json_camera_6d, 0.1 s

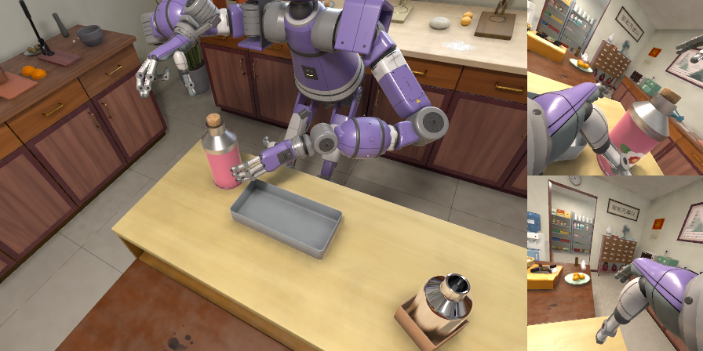R -231 -204 794, 1 97 25, -84 15 -52, 96, tips 15 -12 123, 24 105 124, 6 106 125, -10 40 66. L -46 -63 942, -77 -6 63, 54 -60 59, 96, tips 15 36 106, 21 -130 107, 4 -130 108, -13 -131 105. Base. Camera 786, -10 -67 -73
{"right": {"position": [-0.231, -0.204, 0.794], "rotation": [0.536, 0.207, -0.818, -0.844, 0.149, -0.515], "gripper": 0.096, "thumb": [0.015, -0.012, 0.123], "index": [0.024, 0.105, 0.124], "middle": [0.006, 0.106, 0.125], "ring": [-0.010, 0.040, 0.066]}, "left": {"position": [-0.046, -0.063, 0.942], "rotation": [-0.343, -0.797, -0.498, 0.536, -0.601, 0.593], "gripper": 0.096, "thumb": [0.015, 0.036, 0.106], "index": [0.021, -0.130, 0.107], "middle": [0.004, -0.130, 0.108], "ring": [-0.013, -0.131, 0.105]}, "base": [0.000, 0.000, 0.000]}

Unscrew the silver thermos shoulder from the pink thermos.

{"right": {"position": [-0.208, -0.191, 0.803], "rotation": [0.516, 0.257, -0.817, -0.854, 0.233, -0.465], "gripper": 0.096, "thumb": [0.015, -0.012, 0.123], "index": [0.023, 0.106, 0.124], "middle": [0.006, 0.106, 0.125], "ring": [-0.010, 0.040, 0.067]}, "left": {"position": [-0.046, -0.063, 0.942], "rotation": [-0.343, -0.797, -0.498, 0.536, -0.601, 0.593], "gripper": 0.096, "thumb": [0.015, 0.036, 0.106], "index": [0.021, -0.130, 0.107], "middle": [0.004, -0.130, 0.108], "ring": [-0.013, -0.131, 0.105]}, "base": [0.000, 0.000, 0.000]}
